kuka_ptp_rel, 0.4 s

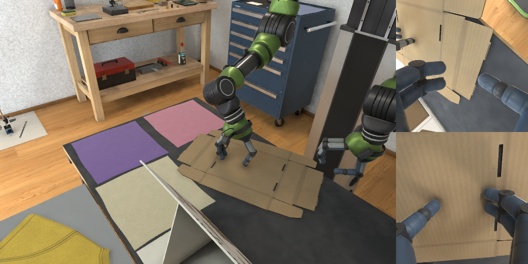R joints -20 17 61 39 -87 75, 494 1 19, 1 0 -100, 49 -87 1, 59, tips 0 -38 145, 12 37 146, -12 38 146. L joints 13 -26 115 -5 -90 -66, 328 214 72, 35 -46 -82, -49 65 -57, 39, tips 0 29 129, 12 -27 130, -12 -27 130. Torso joints 774. Base. Camera 962 540 617, -43 -70 -58, -86 51 1

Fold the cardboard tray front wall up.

R: PTP_REL {A1 -0.72, A2 -0.40, A3 0.78, A4 0.10, A5 0.14, A6 0.78}
R: GRIP(61.9)
L: PTP_REL {A1 -10.19, A2 -5.56, A3 2.46, A4 1.10, A5 0.69, A6 24.86}
L: GRIP(39.1)
